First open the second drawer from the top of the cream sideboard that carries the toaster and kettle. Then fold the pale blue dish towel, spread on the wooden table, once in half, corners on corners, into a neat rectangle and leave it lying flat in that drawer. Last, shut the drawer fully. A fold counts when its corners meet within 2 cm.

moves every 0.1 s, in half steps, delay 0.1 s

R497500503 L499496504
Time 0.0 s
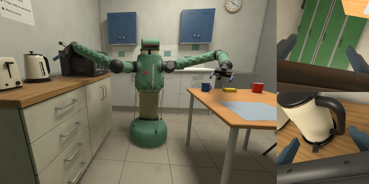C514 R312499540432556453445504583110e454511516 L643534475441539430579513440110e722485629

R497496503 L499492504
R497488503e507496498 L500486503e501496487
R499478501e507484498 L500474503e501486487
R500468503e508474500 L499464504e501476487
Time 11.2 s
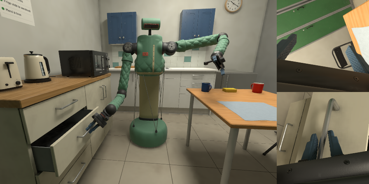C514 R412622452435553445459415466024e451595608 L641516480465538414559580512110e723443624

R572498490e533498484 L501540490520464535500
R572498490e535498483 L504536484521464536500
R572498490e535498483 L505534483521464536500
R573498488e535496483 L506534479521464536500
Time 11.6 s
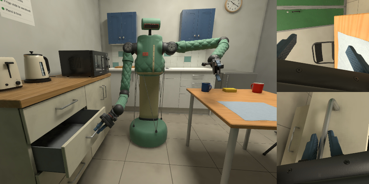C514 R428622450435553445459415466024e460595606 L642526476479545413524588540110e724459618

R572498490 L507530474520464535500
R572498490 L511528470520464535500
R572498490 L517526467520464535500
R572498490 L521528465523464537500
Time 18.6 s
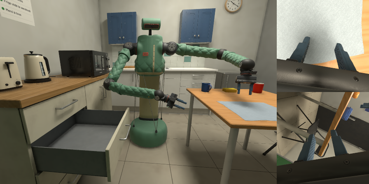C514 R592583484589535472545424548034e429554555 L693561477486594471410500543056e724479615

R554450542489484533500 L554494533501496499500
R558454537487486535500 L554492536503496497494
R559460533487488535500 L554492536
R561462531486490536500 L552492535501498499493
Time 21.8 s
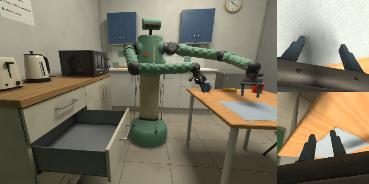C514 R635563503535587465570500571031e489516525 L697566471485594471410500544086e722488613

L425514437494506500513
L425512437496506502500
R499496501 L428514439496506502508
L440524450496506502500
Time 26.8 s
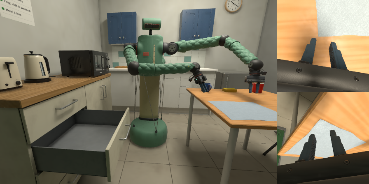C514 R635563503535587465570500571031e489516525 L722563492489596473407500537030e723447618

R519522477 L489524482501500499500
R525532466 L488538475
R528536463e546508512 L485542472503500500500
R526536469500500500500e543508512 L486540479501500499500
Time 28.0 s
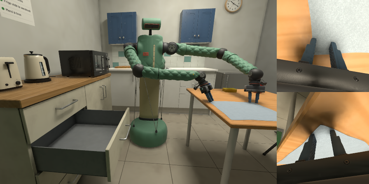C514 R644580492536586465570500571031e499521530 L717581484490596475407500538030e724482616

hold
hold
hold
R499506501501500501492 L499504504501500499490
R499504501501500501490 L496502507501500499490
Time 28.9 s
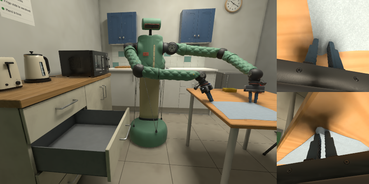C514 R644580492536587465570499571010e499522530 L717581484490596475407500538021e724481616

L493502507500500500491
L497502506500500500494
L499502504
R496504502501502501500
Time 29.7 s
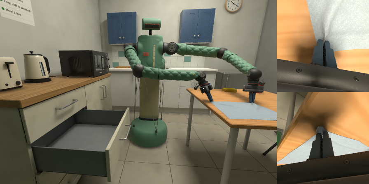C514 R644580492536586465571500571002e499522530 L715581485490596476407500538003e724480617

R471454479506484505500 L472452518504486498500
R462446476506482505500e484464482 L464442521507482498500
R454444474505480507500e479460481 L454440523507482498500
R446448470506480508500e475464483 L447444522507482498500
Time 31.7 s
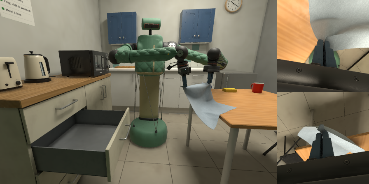C514 R575543459520598500510498599002e451491519 L634543497496600497404495474003e712512597

R418484477500486508500 L398484504506486503500e461514424
R420484475499486507500 L398486504506486503500e461506424
R420488478499486507500 L398488504504486504500e457508425
R420490478500486508500 L398488504504486504500e457502425
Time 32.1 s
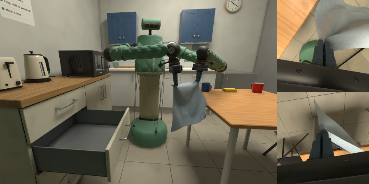C514 R557540453515599502499498600002e442487520 L612541498494600501407495463003e704515581

R423490478500486508500 L400490506504488504500e450508427
R421490476499486507500 L398492504504488504500e449504426
R421490479499486507500 L397494503504488504500e445506427
R420492481499486507500 L398494501504488504500e445498427
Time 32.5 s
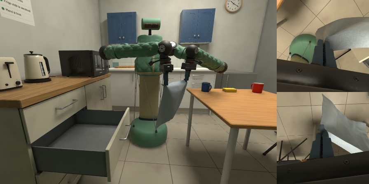C514 R540539447509600503488498599002e433484521 L589539498492600503412494454003e694516565

R423494481499488504500 L401494501504488504500e439506433
R426496480499488504500 L404496501503488506500e432522441
R433494484499490507500 L412498501503490506500e437518447
R444494487497490506500 L425498502503492503500e453494451
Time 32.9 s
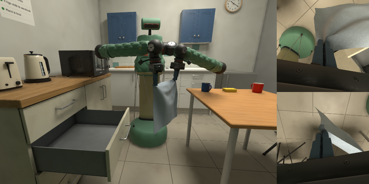C514 R523538442505600503478498598002e424481524 L567538497489599505416493446003e681517550

R456494489499492504500 L441498502503492503500e461490459
R464496494500494503500 L458498502e469502474
R483496498 L479500502500498503500
R494496500
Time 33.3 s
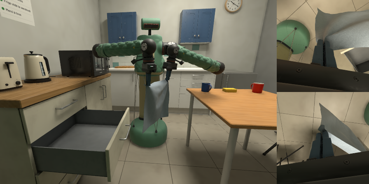C514 R513538439501600503473497596002e420480525 L554538497487599506419493441003e673516542

L500500503
hold
hold
Re514488494
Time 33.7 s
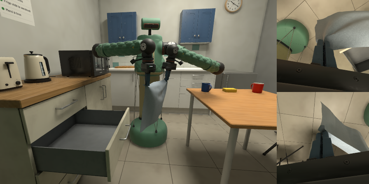C514 R513538439501600503472497596002e420480525 L553538497486599506420492441003e672516542

Re512458492
R497494503e517438491
L497496503
Re524436492 Le494498497
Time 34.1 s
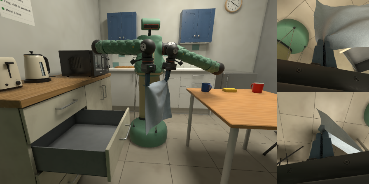C514 R513537439501600503472497596002e420468525 L553538497486599506420492441003e672515542

Re531422490 L497500503501500499500
R499490499e535426491
Re534448493 L500496503
R497492500e535448494
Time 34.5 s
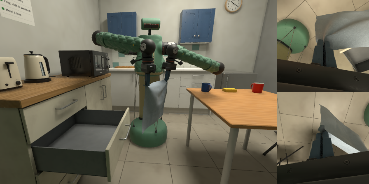C514 R513538439501600503472497596002e423455524 L553538497487599506420493441003e672516542

Re541448494
Re545448495
Re545456495
hold
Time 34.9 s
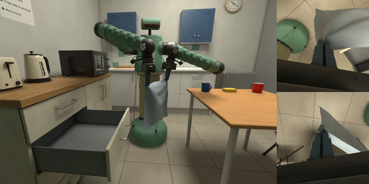C514 R513538439501600503472497596002e429440525 L553538497486599506420493441003e672516542

hold
hold
R496498502
hold
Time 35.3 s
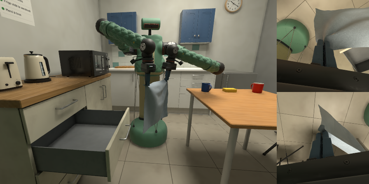C514 R513538439501600503472497596002e431436525 L553538497486599506420493441003e672516542

hold
hold
R486492498497498503500e510510495 L479494502501498501500
R469490493497496503500e504504498 L459490503501496501500
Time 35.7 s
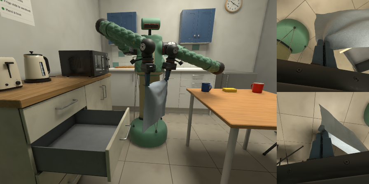C514 R513538439501600503472497596002e431436525 L553538497486599506420493441003e672516542

R450488492497494503500 L441488502501494501500
R440488494499492504500 L427488503501492501500
R429484492499490504500 L408486505503492503500
R422482491499490504500e475510507 L400484506503492503500
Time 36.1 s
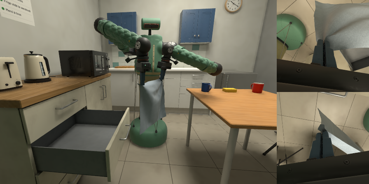C514 R503536437498600502468498595002e426434527 L541536497485599507423492437003e662518535

R416482491497490506500e472504510 L394484506503490503500e414492448
R418482492497488506500e472506510 L391484506502490504500e420472445
R415484492497488506500e472510510 L393482504502490504500e413482453
R415484492497490506500e472512510 L394482506502490504500e404500460
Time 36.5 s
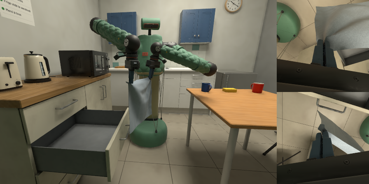C514 R486533435495600500461498592002e418432531 L519534497482598508428492431003e645516524

R418482492497490506500e468522508 L394482503502490504500e402504467
R418482492497488506500e458540510 L393484504502490504500
R420484492496490504500 L394484503502490504500
R420486492496490504500 L394484503502490504500
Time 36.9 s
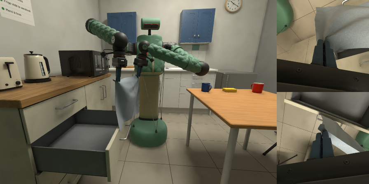C514 R465530432491600498452498588002e404434537 L493530497478597508434491425003e619516515

R420482492497490506500e479516508 L394482503502490504500
R421482495497490506500e482512508 L397484503502490504500
R422482493497488506500e482514508 L397484503502490504500
R422482493497488506500e483514506 L397484503502490504500
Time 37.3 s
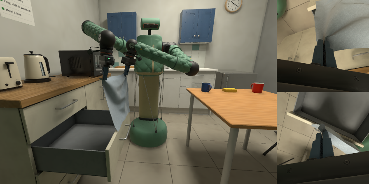C514 R449527430488599495446498584002e398434541 L472528497476597508439491421003e602515512

R425482493496490504500e485514505 L398482501500490506500
R423484495496490504500e483516506 L398484501500490506500
R423486495496490504500e485520505 L395488502500492506500
R423490495496490504500e486522503 L397492500502492504500
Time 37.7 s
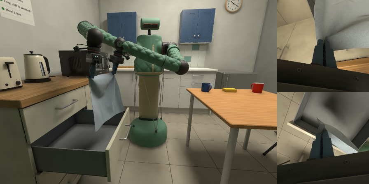C514 R432524429486599492440497580002e391433546 L449525497473596507446491416003e582513511

R426500495497490506500e489528500 L402500500502490504500
R430508496497490506500e489534498 L408508500499490504500e409508522
R439522495496490504500e483554498 L418522501499492504500e418518528
R449532496497492503500e486564495 L431536501499494504500
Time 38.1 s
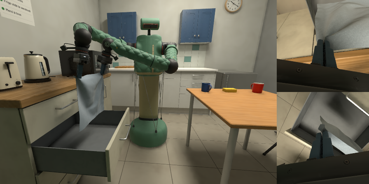C514 R415525427483598489434497575002e385435550 L427525496470595506452490413003e562511514

R463544499497496503500e497556489 L450546501500494503500
R477550498e506548484 L470552500500496503500
R490552499499498501500e512544481 L486554501
R497554500e516546477 L496556502
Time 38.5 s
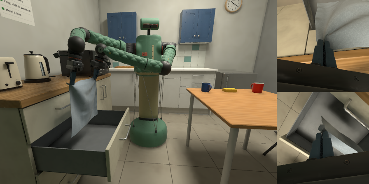C514 R405537426482598487431497572002e381446551 L414537496468595505456490411003e552517519

R501554501e517544478 L500556503
R500556503 L503558503
R500554503 L503556503
R501552501 L504556501
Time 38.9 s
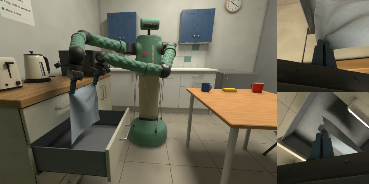C514 R405550426482597487431497572002e382452549 L413550496468594505456489411003e552523521

R503544500 L504548501
R503532500e522532479 L504538501
R503516503 L503518503
hold
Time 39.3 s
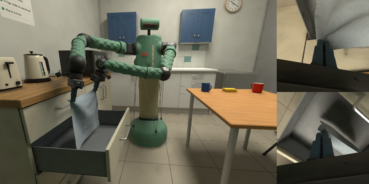C514 R405559426482598487431497572002e383456547 L413560496468594505456489411003e553527523

hold
hold
hold
R503496500
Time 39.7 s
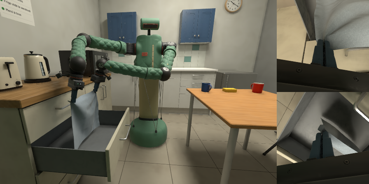C514 R405559426482597487431497572002e383456547 L414560496468594505456489411003e553527523

R503496500 L503498503
R507510501 L509510502
R514524499 L514524502
R523534499500498500500 L521532501e509516505
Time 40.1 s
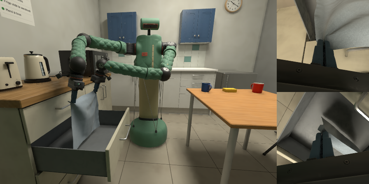C514 R405560426482597487431497572002e384456547 L414561496468594505456489411003e554528523

R530534497 L528532499e516516504
R537532498 L537532498e524520503
R544526497 L542530498e528522504
R549532497 L548532498e536524506
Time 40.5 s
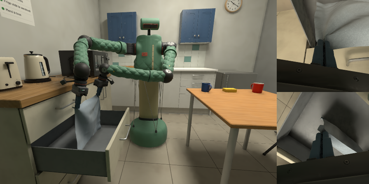C514 R411569425482598487430497571002e387461544 L420569495468594505456489411003e560532524

R549540497 L551540498e537526507
R551544495 L551544498e537526510
R551544495 L551546495e537526510
R551544495 L552546496e537526510
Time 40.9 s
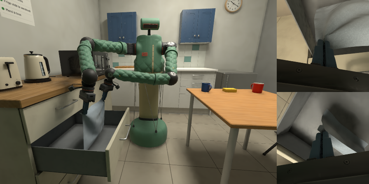C514 R422578424482598487430496571002e394466539 L430578494467594505456489411003e570537525

R549544497 L551546498e536526511
R552544496 L551546498e535524513
R551544495 L551546498e535524513
R554546495 L552546496e535522513
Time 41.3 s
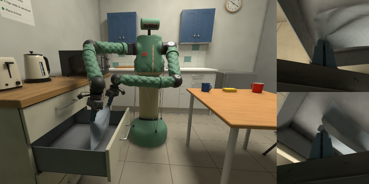C514 R434590422482598487430496571002e404474533 L443590493468594505456489411003e583544527

R551546495 L552546496e535522513
R551544495 L549544497e533520514
R547544497 L547544497e529520513
R527540497 L527544500e509518514
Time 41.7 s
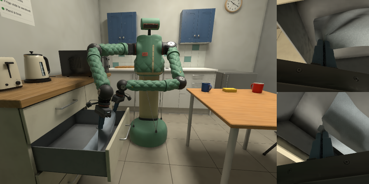C514 R444600421482598487430496571002e411480529 L452600492467594505456489411003e590548529

R501542501 L502544504e485518513
R469534504 L468536506e455512510
R449532508499500499500 L448532509e435510511
R439528507 L440530510e427508512
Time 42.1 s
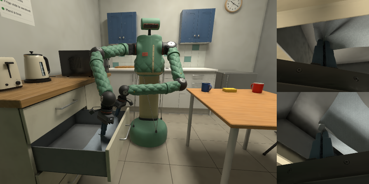C514 R444609421482598488430496571002e414486529 L453610492467594505456489411003e590551532

R441532508 L438532511e426508513
R447536508 L442536509e426508516
R451538506 L448538509e429508519
R451544506 L451544509e427508520
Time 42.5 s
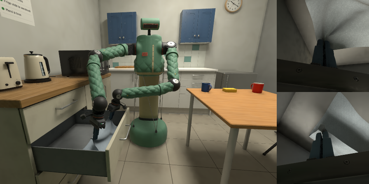C514 R432618423483598487430497571002e410492531 L440618493468595505456490411003e576553534

R455546508 L454548509e429508521
R458548507 L455548508e427508526
R461546504 L458546507e429506527
R468538506 L465538509e436502522
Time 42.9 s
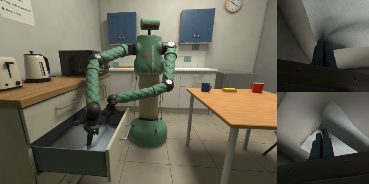C514 R421629424483598488430497572002e410501534 L430629494468595505456490411003e563555538

R476528505 L475530507
R489512503 L485514505
R499500501
hold
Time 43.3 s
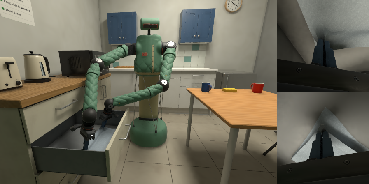C514 R415636424483598487430497572002e412507535 L424637495468595505456490411003e555555542

hold
hold
R492502503 L492502506
R482508505 L485508508
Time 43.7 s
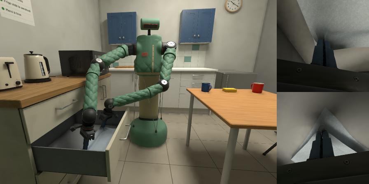C514 R415637424483598487430497572002e412508535 L424637495468595505456489411003e554555542

R476512505 L482512511
R479512502 L486512509
R486514503 L490512507
R494512503499500501512 L495510506501500501511
